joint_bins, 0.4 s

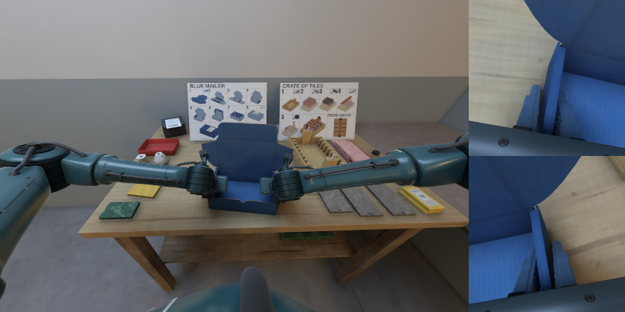R joints 97 28 -117 114 43 -69 102, 504 -94 23, 63 -2 -78, 0 -100 2, 16. L joints 83 38 -102 117 38 -75 91, 498 117 23, 63 0 -78, 0 -100 0, 18. Torso joints 332. Base. Head 6 37. Camera 115 9 454, 79 8 -60, 10 -99 0

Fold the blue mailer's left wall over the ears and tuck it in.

152 135 146 129 196 125 92 46 150 132 150 132 194 112 102 47 128 128 128 128 128 128
